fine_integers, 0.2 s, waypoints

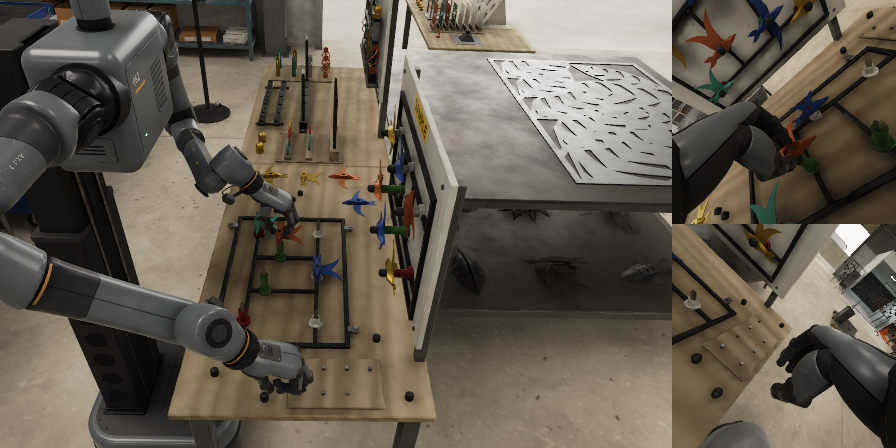R 421 -442 131, 2 0 -100, 99 17 2, 26, tips 16 25 124, 25 68 125, 6 68 124, -13 40 66. L 377 37 104, 4 3 -100, -100 1 -4, 16, tips 16 -30 123, 25 -62 124, 6 -62 124, -13 -42 57. Base. Camera 485 -966 913, 3 79 -62, 100 -1 4
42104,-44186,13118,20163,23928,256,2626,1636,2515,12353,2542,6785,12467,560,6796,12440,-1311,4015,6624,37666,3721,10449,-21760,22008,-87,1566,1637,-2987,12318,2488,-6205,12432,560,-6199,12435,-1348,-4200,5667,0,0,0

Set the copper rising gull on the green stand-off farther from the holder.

42078,-44192,13134,20163,23927,257,2664,1634,2526,12353,2581,6742,12468,560,6802,12436,-1328,3989,6602,37675,3706,9440,-21762,22008,-118,101,1732,-3945,12078,2490,-5741,12265,560,-5708,12241,-1329,-4130,5744,2,-1,2
